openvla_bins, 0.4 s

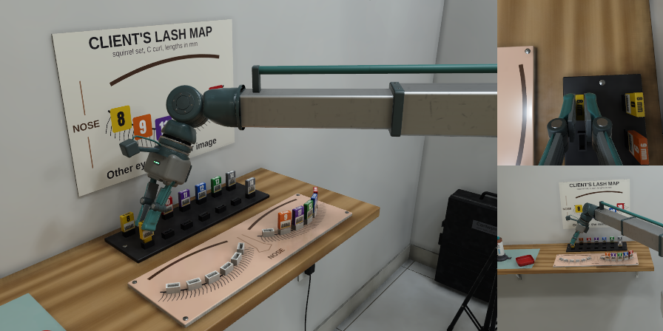R -190 104 841, -34 94 -3, -73 -25 64, 8. Camera 461, -1 -93 -37

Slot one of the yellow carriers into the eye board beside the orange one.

179 105 127 128 171 147 0
